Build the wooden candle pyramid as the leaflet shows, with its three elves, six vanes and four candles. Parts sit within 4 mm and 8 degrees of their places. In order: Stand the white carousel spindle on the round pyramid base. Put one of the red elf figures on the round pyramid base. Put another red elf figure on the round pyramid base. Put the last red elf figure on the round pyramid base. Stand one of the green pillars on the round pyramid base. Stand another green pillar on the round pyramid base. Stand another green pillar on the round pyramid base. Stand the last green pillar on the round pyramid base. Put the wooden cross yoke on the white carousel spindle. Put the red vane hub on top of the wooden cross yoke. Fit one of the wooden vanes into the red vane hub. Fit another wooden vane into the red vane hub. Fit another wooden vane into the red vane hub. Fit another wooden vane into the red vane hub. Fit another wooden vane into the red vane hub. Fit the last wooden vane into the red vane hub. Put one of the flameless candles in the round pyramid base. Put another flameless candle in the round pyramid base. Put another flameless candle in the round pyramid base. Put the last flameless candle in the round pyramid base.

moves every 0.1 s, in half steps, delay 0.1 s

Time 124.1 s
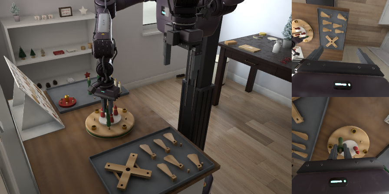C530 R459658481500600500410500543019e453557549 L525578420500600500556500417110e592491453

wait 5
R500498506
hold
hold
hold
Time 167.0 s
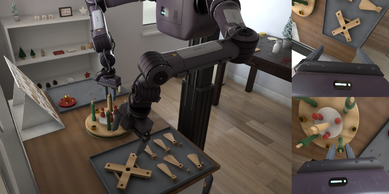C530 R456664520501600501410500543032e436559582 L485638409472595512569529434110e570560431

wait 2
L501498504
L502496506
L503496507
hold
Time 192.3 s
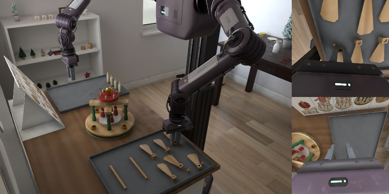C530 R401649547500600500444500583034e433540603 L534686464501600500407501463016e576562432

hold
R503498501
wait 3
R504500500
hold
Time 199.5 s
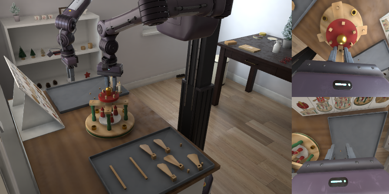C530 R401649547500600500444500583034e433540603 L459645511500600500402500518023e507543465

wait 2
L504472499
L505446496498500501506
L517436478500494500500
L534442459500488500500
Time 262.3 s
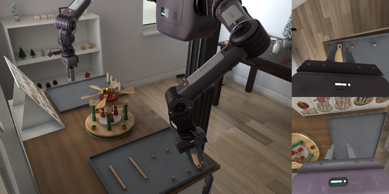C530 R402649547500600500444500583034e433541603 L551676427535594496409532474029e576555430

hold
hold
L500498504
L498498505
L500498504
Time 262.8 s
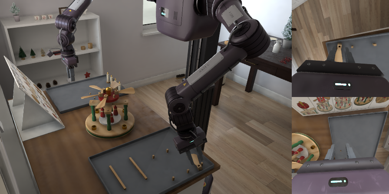C530 R402649547500600500444500583034e433541603 L551676427535594496409532474029e576555430

hold
hold
L510512503
L519528504
L519532504
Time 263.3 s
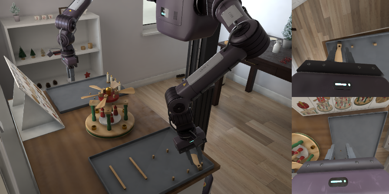C530 R402649547500600500444500583034e433541603 L551677428534594496409532473029e576556430

L513530501
L511524500
L508516499
hold
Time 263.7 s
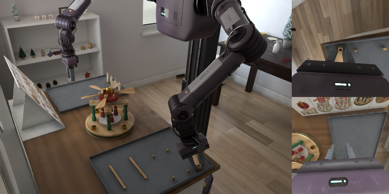C530 R402649547500600500444500583034e433541603 L555684428535594496409533473029e575559431

L501500502
L501498502500500500472
hold
hold
hold
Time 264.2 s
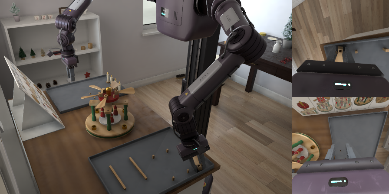C530 R402649547500600500444500583034e433541603 L555685428535594496409533474028e575560431

hold
hold
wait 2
L501478502
L500458504501502502500
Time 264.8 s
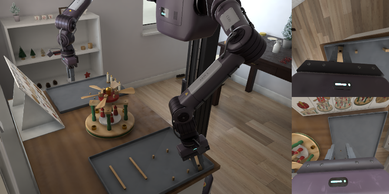C530 R402649547500600500444500583034e433541603 L555685428535594496409533474016e575560431

L491454510501508502500
L482460515501516502500
L471468524501526502500
L460474530501532504500
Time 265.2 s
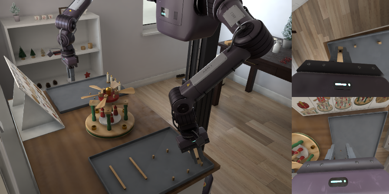C530 R402649547500600500444500583034e433541603 L553676429533594494407531480016e579555431

L456476532501534504500
L455476534502536506500
L455476534502536506500e473490497
L457478533501536504500e467492498
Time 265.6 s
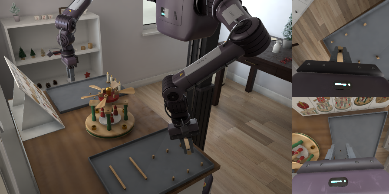C530 R401649547500600500444500583034e433541603 L542670437526596487404528509016e575553430

L457478533501536504500e468496499
L456478536504534505500e470496501
L455478534504534505500e468494501
L457478533503536503500
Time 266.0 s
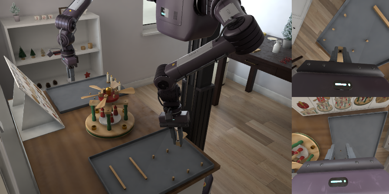C530 R402649547500600500444500583034e433541603 L531665444519597482409524535016e569551430

L457478533503536503500
L456478536505536502500
L456478536505536502500
L458478535505534502500
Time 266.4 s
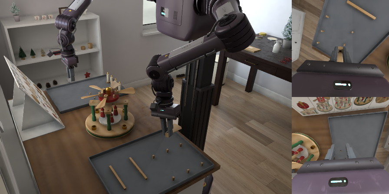C530 R402649547500600500444500583034e433541603 L521661451512597481423521560016e562550430

L457478533505534502500
L457478533505536502500
L458478535505536502500
L456478536505536502500e460486509
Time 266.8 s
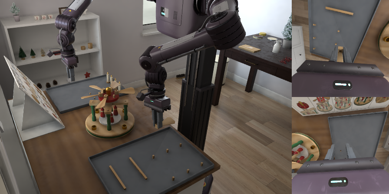C530 R401649547500600500444500583034e433541603 L512656457506598482439518577016e557549431

L458478535505536502500
L458478535504534500500
L458478535504534500500
L458478535506536500500
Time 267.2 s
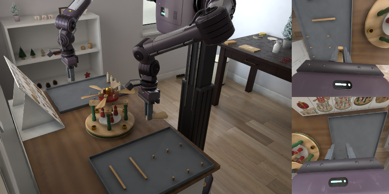C530 R401649547500600500444500583034e433541603 L501651466500599485465514593016e547546433

L458478535506536500500
L458478537504536500500
L458476537504536500500
L460476535506534498500
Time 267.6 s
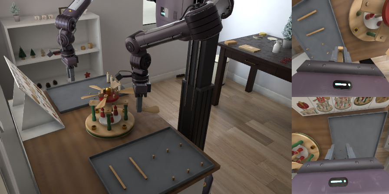C530 R401649547500600500444500583034e433541603 L492647473497599489489510599016e541544435

L460478535506534498500
L460478535504536499500
L460478536504536499500e457482527
L460478535504536499500
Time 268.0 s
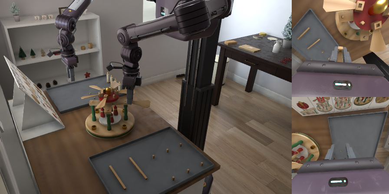C530 R401649547500600500444500583034e433541603 L481642482496600494520506598016e531540441

L460478535503536497500
L462478536505534496500
L463480533505534496500
L466482530503532497500
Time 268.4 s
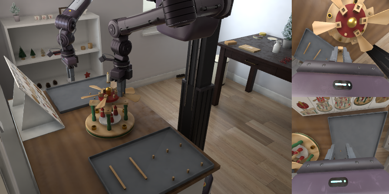C530 R401649547500600500444500583034e433541603 L472638489498600498543503590016e524538445

L471488526502528499500
L476494522502522499500
L484502515501516497500
L493508509502510499500
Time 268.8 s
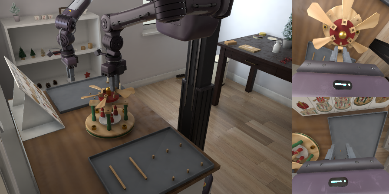C530 R401649547500600500444500583034e433541603 L464635495500600500563500578016e517537453

L500516504
L502518499
L504512499
L504502499500500500500
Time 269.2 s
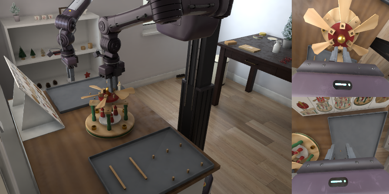C530 R401649547500600500444500583034e433541603 L463639496500600501565499576016e516539453

hold
L503498501
hold
hold
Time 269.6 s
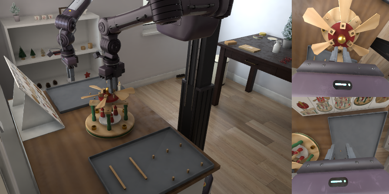C530 R401649547500600500444500583034e433541603 L463639496500600500565499576016e516539453

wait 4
L506498498
hold
hold
L504500499
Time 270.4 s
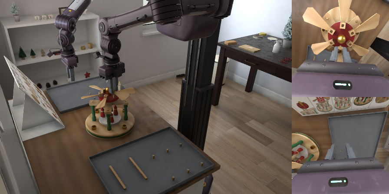C530 R401649547500600500444500583034e433541603 L464639496500600500565499576016e516538453

hold
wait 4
L504500499498500501500
L504504499
L504508500497500499500
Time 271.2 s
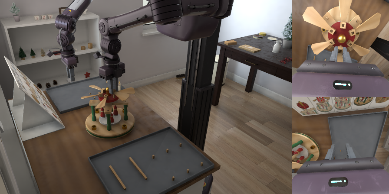C530 R401649547500600500444500583034e433541603 L464640495500600500565500576016e516539453

L504510500
L504510500
L504510499
L504508499
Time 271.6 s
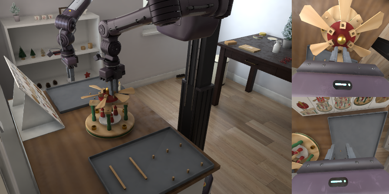C530 R401649547500600500444500583034e433541603 L464642495501600499565500576016e515540454

L504508499
L503510501
L503510501
hold
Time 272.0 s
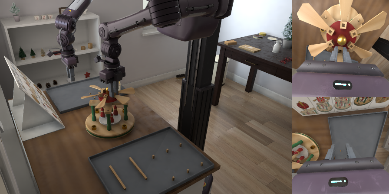C530 R401649547500600500444500583034e433541603 L464644495501600499565500576016e515541454

L504502499
hold
hold
hold
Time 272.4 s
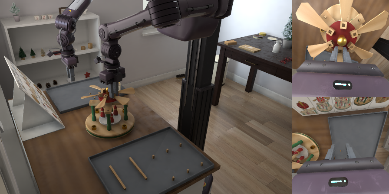C530 R401649547500600500444500583034e433541603 L464645495501600499565500576016e515542454

L503498501501500502510
L503498501501500502507
hold
L504498499
hold
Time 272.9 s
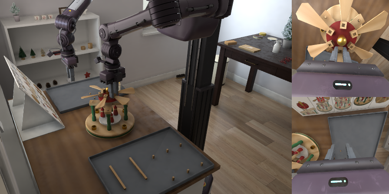C530 R401649547500600500444500583034e433541603 L464645495500600499565500576018e515542454

hold
hold
hold
L504474500
L504450500
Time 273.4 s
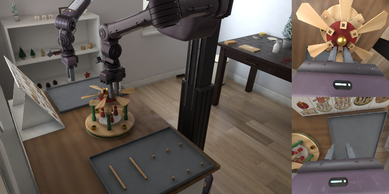C530 R401649547500600500444500583034e433541603 L464642495500600499565501576023e516540454

L504442499
L502444499
L504454499e501466504
L504470499e498472507
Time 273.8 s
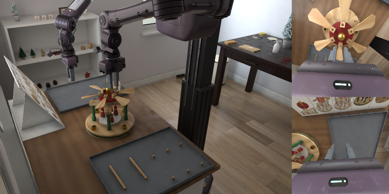C530 R401649547500600500444500583034e433541603 L464631495500600499565501576023e517533453

L503484501e498486505
hold
hold
L504500499
B500500499
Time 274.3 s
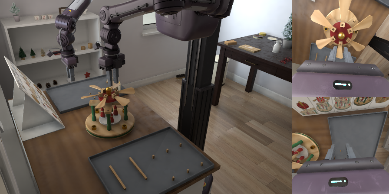C530 R401649547500600500444500583034e433541603 L464629495500600499565501576023e517531453

B498504492
B496510480
B494517466
B491523453
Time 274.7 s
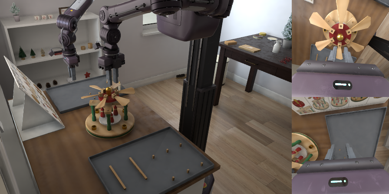C530 R404649553500600500449500586034e439541608 L464629498500600499570500572023e515531453

B489529442
B488533435
B488535431
B488535430
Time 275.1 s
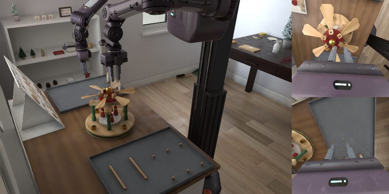C530 R418649573499600500467500594034e463541620 L466629508500600499582501557023e506531453

B488534431
B489531436
B491527444
B492522455
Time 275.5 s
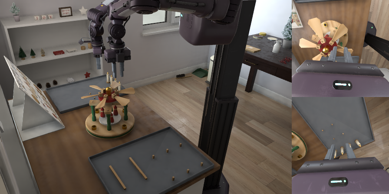C530 R435649591499600500486500599034e488541628 L468629517500600499592501540023e497531456

B494516467
B496509481
hold
hold
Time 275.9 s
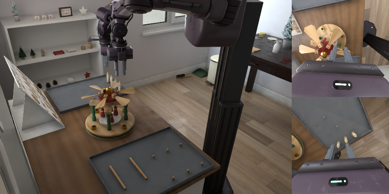C530 R441649596499600500493500600034e496541629 L470629520500600499594501533023e495531457

hold
hold
hold
hold
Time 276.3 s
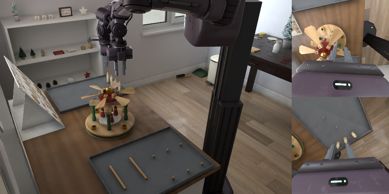C530 R441649596500600500493500600034e496541629 L470629520500600499594500533023e495531457

hold
hold
hold
R513492517 L499500515507500502500
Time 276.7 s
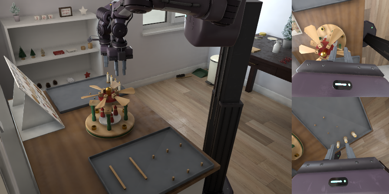C530 R441649596500600500493500600034e496541629 L470629520500600499594501533023e495531457

R526486539 L498502535515498505510
R537494563 L497516555521496509500
R545506579 L495532570527496509500
R549514589 L491542578530498510500
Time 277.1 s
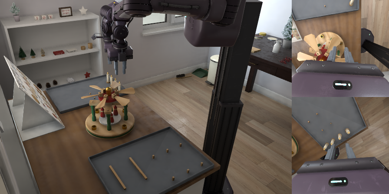C530 R446648607499600500493500600034e502540636 L468632530495599511594501535032e495534457

R549516589e552516547 L488546582531498514500
R549516589 L488548582533496513500
R551518590 L490546581535496513500
R550516588e553516531 L490546581533496513500
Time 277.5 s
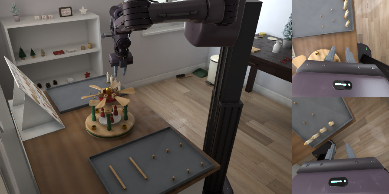C530 R458653630499600500493500600034e518542650 L465644551485592537593500538033e494549459

R550516588 L490546581533496513500
R549518589 L490546581534496515500
R544518582 L489546579532496516500
R538516567 L490544574531496514500
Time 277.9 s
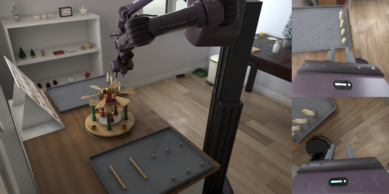C530 R468657650499600500493500600034e530545656 L462654569475579556591500541033e496564464

R531516553 L491542566528496513500
R521516533 L494538552521498511500
R513514517 L497532537516498509500
R507508506 L499526520510498505500
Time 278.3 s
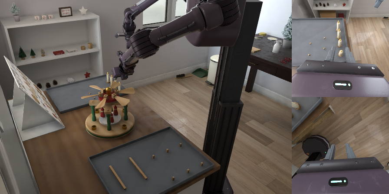C530 R472661659500600500493500600034e533546657 L460663582468566568590500543033e500576472

L502522506505500502500
L502512499
hold
hold
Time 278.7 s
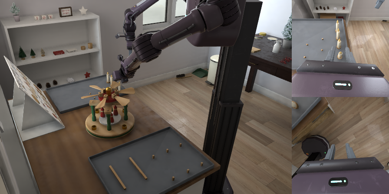C530 R473662659500600500493500600034e532546657 L460666583467564569590500543033e501579473

hold
hold
hold
R500496496
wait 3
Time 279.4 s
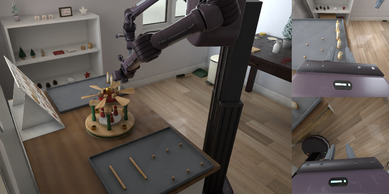C530 R472662659500600500493500600034e532546657 L460666583467564569590500543033e501579474

L504516500
L505534502
R504498499 L505542502
L504540499
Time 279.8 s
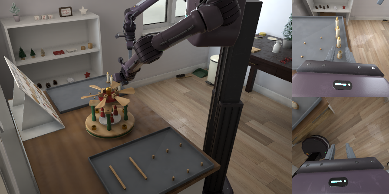C530 R472662659500600500493500600034e532546657 L460673583467564569590500543033e504583477

L504532499
L501520497
L503508497
hold
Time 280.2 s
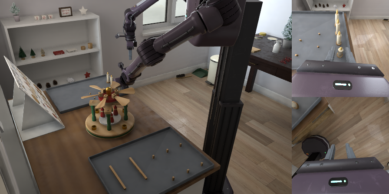C530 R472662659500600500493500600034e532546657 L460678584467564569590500543033e506586480

hold
hold
L501498497500500500468
hold
hold
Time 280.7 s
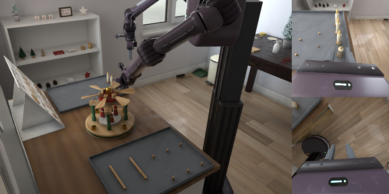C530 R472662659500600500493500600034e532546657 L460678583467564569590500543033e506586480

hold
hold
hold
hold
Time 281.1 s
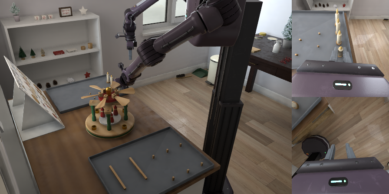C530 R472662659500600500493500600034e532546657 L460678583467564569590500543015e506586480

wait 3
L504476499
L504454499
L501436497
L501422497
